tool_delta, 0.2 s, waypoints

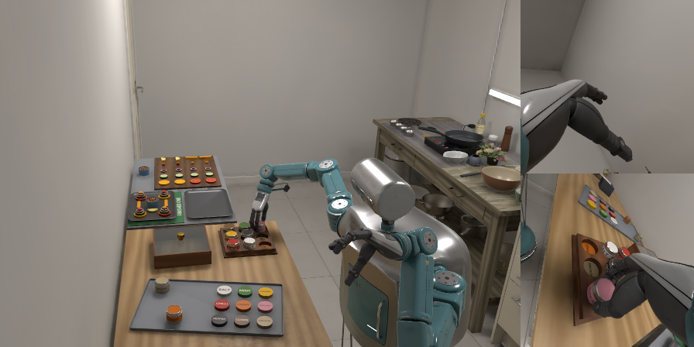R 25 1012 1886, 0 100 0, -49 0 -87, 43, tips 15 18 124, 24 76 125, 6 76 125. L 195 591 931, -76 46 -47, 38 89 27, 96, tips 15 12 123, 21 -106 124, 4 -106 125. Base. Camera 1059, 1 38 92, 100 -3 0

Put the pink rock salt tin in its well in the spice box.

R500500505500500500485t502518496i499490498m500490497 L500500500 B500500500
